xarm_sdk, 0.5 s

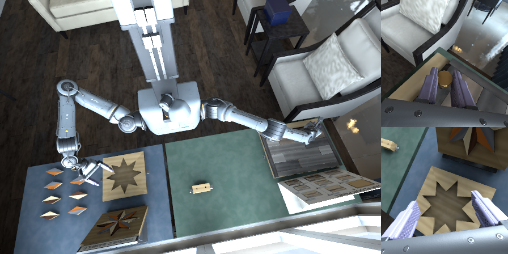R 293 -436 219, 35 45 -82, 56 -80 -20, 94. L 171 932 82, -41 71 -58, 87 50 0, 26. Base. Camera 582 48 1331, -41 4 -91, 17 98 -4
right.set_servo_cartesian([293.3, -436.0, 218.5, -166.0, -32.5, 27.4])
right.set_gripper_position(850)
left.set_servo_cartesian([170.5, 931.6, 82.4, 179.8, -54.8, 120.3])
left.set_gripper_position(239)
base.move(0.0, 0.0, 0.0)

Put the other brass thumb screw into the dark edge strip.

right.set_servo_cartesian([293.5, -436.0, 218.7, -166.0, -32.5, 27.4])
left.set_servo_cartesian([170.5, 931.6, 75.4, 179.7, -54.8, 120.2])
left.set_gripper_position(0)
